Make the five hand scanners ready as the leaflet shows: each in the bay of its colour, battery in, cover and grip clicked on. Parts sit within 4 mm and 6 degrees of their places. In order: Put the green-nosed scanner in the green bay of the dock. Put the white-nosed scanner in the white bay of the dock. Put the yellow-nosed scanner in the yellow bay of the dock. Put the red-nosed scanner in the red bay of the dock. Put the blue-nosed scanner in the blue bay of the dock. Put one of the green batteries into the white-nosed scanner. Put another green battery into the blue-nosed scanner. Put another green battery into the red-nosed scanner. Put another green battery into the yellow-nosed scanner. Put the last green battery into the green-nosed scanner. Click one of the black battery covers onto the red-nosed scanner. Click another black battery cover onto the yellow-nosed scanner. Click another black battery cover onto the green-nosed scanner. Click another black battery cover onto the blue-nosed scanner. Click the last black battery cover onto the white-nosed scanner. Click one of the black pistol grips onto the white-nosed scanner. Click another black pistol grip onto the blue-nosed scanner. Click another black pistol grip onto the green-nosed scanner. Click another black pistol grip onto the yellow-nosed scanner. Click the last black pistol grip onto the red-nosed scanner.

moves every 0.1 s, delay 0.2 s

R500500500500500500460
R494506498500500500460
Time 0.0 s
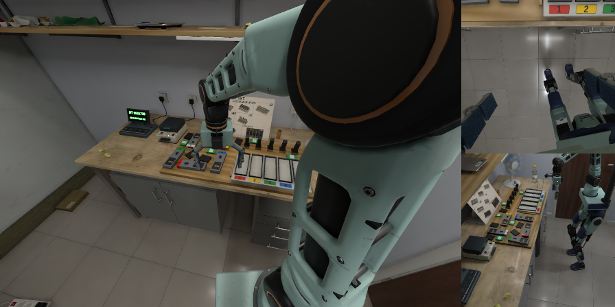C541 R488605352500600500600500506138e522502278

R485515496500499500460
R475524494500499500460
R468530493500499500460
R465534492500499500470
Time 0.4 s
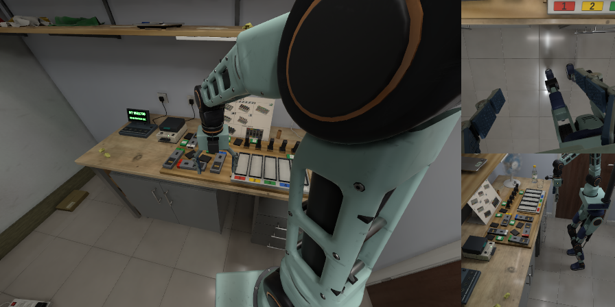C541 R483609351500600500600500507109e521503279

R465534492500499500500
R466533492500498500500
R466533492
R466534492501499501500
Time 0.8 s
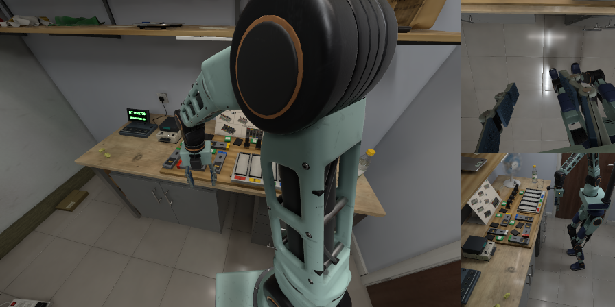C541 R468624348501600500600499509072e513506287

R465533492501498501500
R465533491
R465534492
R469530493500499501500
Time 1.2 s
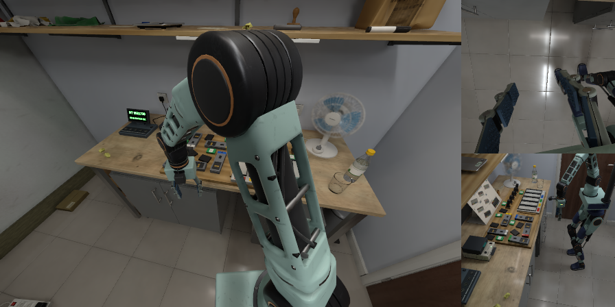C541 R453639344501600500599499511072e501512295

R475524494500498501500
R484515496
R494505499
hold
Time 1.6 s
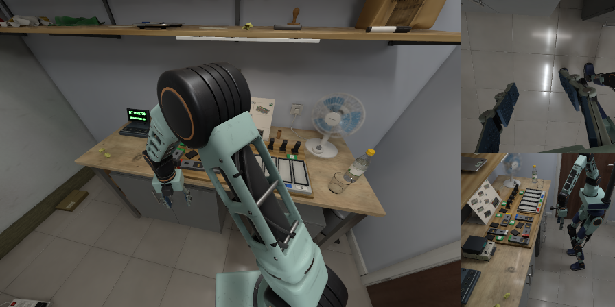C541 R441651341501600500599499513072e490520300

hold
R500500500
B501501499
B503504497
B505508494
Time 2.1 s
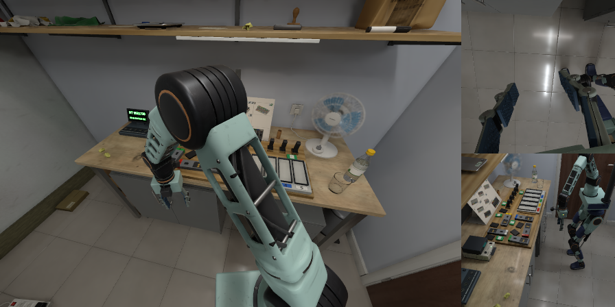C541 R440652341500600500599500513072e489521300

B508512491
B511516489
B513520486
B516523483
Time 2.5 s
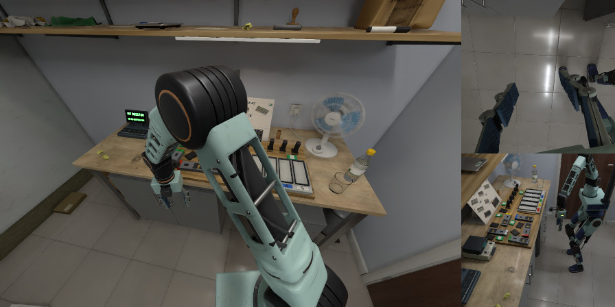C541 R440652341500600500599500513072e489521301

B518526481
B520529479
B521531477
B523533475
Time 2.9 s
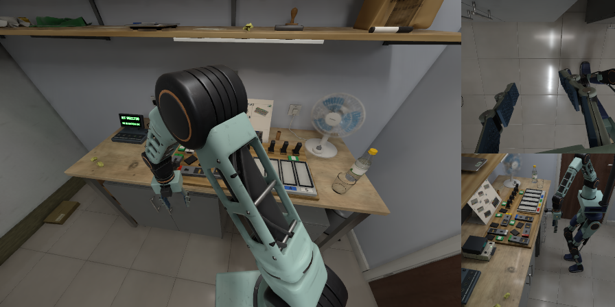C541 R440651341500600500599500513072e489521300

B525535474
B525536474
B526537473
B526537473
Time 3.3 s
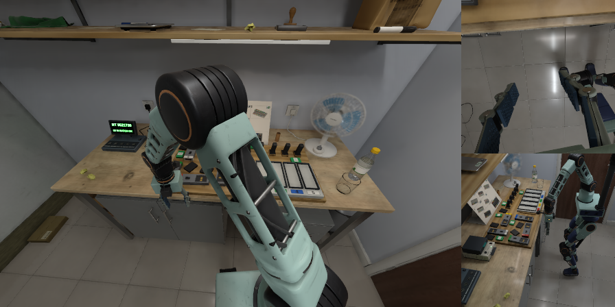C541 R440652341500600500599500513072e489521300

B527537472
B526537472
B526536473
B524534475
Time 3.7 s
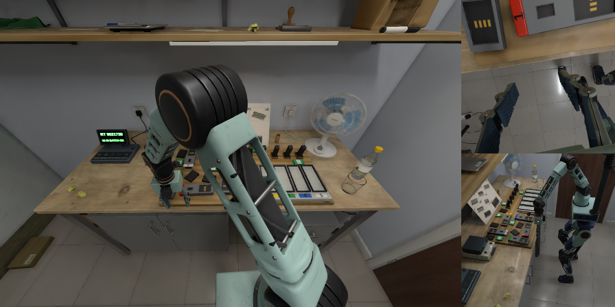C541 R440652341500600500599500513072e489521300

B523533476
B522532477
B520529478
B518526481
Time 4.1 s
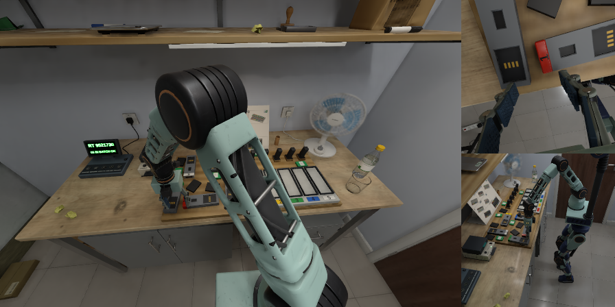C541 R440652341500600500599500513072e489521300

B516523483
B513519486
B511516488
B508513491
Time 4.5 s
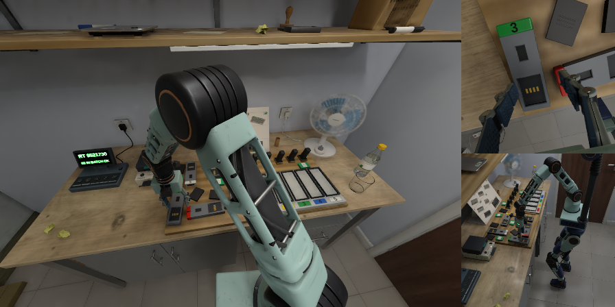C541 R440652341500600500599500513072e489521300

B506509494
B503504497
hold
hold
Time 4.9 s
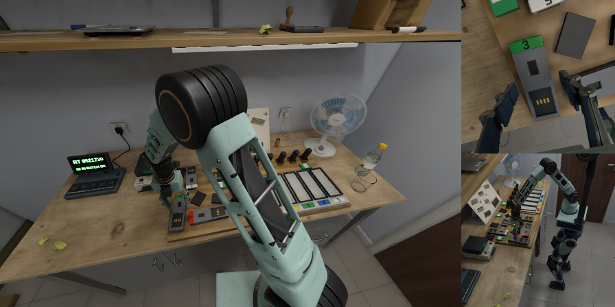C541 R440652341500600500599500513072e489521300

hold
hold
R498513500
R497525500
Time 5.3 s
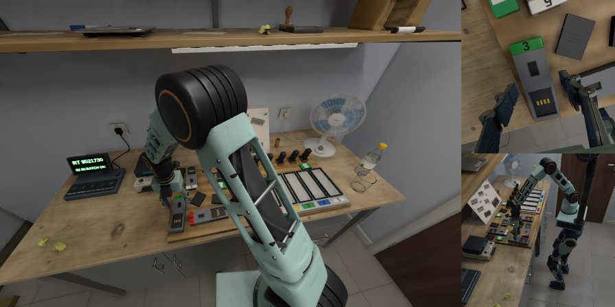C541 R440652341500600500599500513072e489521300

R497522501
R499510501
hold
hold
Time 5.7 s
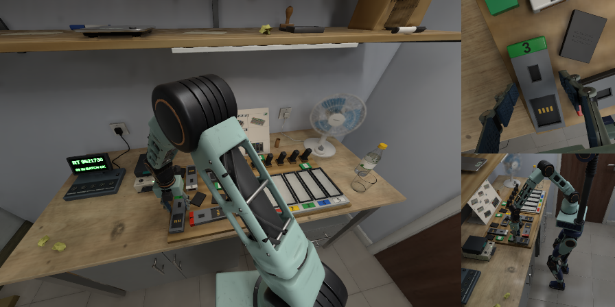C541 R439659341501600500599499513072e486525303

hold
R500500499500500500474
hold
hold
hold
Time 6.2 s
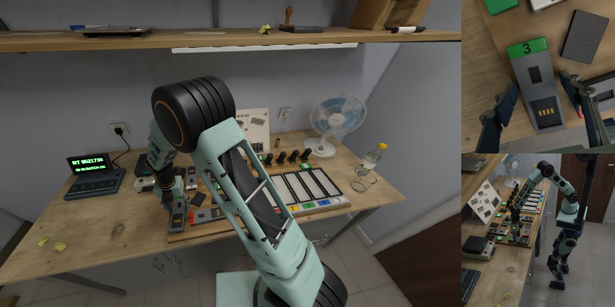C541 R439660341500600500599500513072e485525303

hold
hold
hold
hold
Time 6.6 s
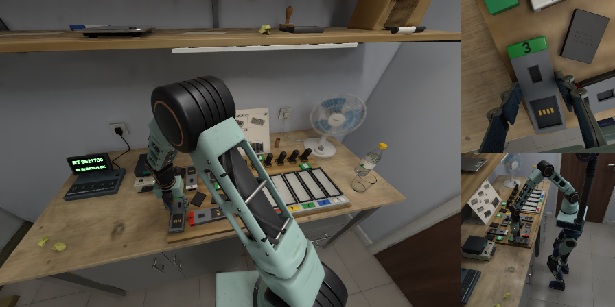C541 R439660341500600500599500513057e485525303

R500495501
R500484501
R508476502
R523475505
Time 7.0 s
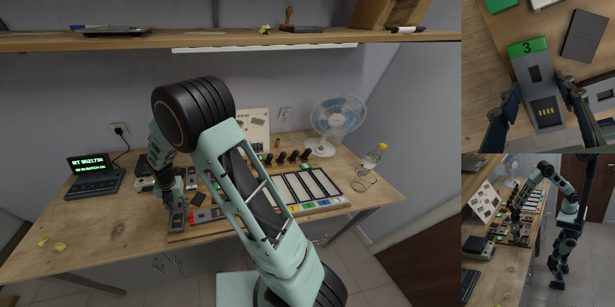C541 R439659341500600500599500513057e486525303

R539481509500499500500
R548490512
R551496513
R553498513
